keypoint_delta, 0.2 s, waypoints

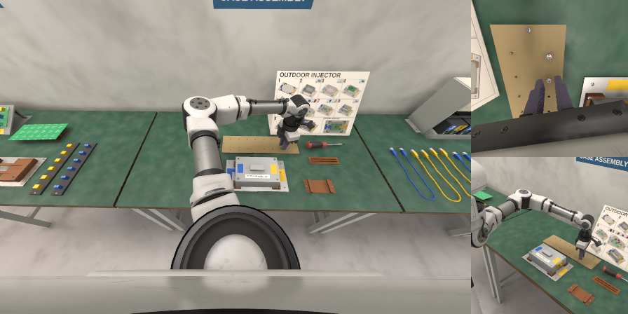R 228 588 480, 0 100 -1, 21 -1 -98, 18. Base. Head 0 55. Camera 627, 0 82 57, 100 0 0

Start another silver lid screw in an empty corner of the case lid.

R499500500501501501502501502 B500500500 E500500
